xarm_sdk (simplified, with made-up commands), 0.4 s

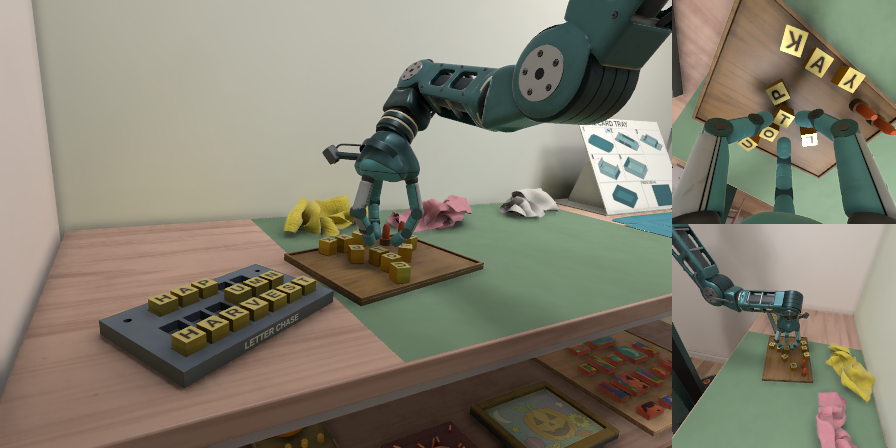R 488 -114 58, 0 0 -100, -9 -100 0, 32, tips 0 -24 152, 21 12 153, -21 12 153. Camera 109 419 248, 64 -72 -26, -73 -68 6
arm.set_servo_cartesian([487.8, -113.6, 58.0, -179.9, 0.0, -5.4])
arm.set_gripper_position(184)
arm.move_thumb(0.0, -24.1, 152.1)
arm.move_index(20.8, 12.0, 153.0)
arm.move_middle(-21.3, 12.3, 152.7)

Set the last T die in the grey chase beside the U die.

arm.set_servo_cartesian([487.9, -113.6, 55.0, -180.0, 0.0, -5.4])
arm.set_gripper_position(186)
arm.move_thumb(0.0, -24.2, 152.1)
arm.move_index(20.9, 11.9, 153.0)
arm.move_middle(-21.4, 12.9, 152.4)
